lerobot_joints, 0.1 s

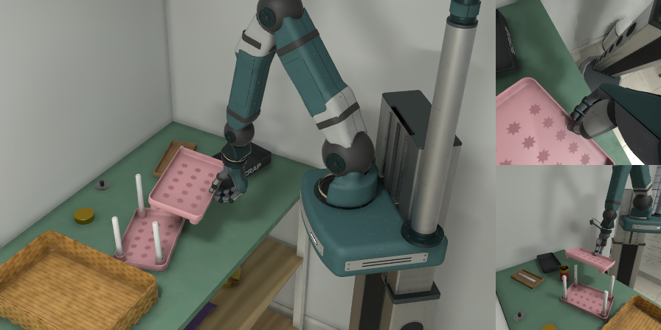R joints 47 28 140 1 155, 322 -278 172, 65 -33 -68, -66 21 -73, 4, tips 15 37 124, 21 56 125, 4 55 126. Torso joints 769. Base. Camera 495 1220 1289, -14 -81 -56, -99 17 0
{"j1.pos": 46.8, "j2.pos": 28.0, "j3.pos": 139.9, "j4.pos": 1.4, "j5.pos": 155.1, "grip.pos": 4, "thumb_x.pos": 15.1, "thumb_y.pos": 36.7, "thumb_z.pos": 124.3, "index_x.pos": 20.5, "index_y.pos": 56.0, "index_z.pos": 125.1, "middle_x.pos": 4.5, "middle_y.pos": 55.0, "middle_z.pos": 125.6, "t1.pos": 769.3, "forward.pos": 0.0, "left.pos": 0.0, "turn_left.pos": 0.0}

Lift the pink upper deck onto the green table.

{"j1.pos": 52.9, "j2.pos": 31.6, "j3.pos": 142.8, "j4.pos": -4.6, "j5.pos": 150.2, "grip.pos": 0, "thumb_x.pos": 14.9, "thumb_y.pos": 46.6, "thumb_z.pos": 121.3, "index_x.pos": 20.2, "index_y.pos": 49.4, "index_z.pos": 122.8, "middle_x.pos": 4.0, "middle_y.pos": 51.1, "middle_z.pos": 123.7, "t1.pos": 769.3, "forward.pos": 0.0, "left.pos": 0.0, "turn_left.pos": 0.0}
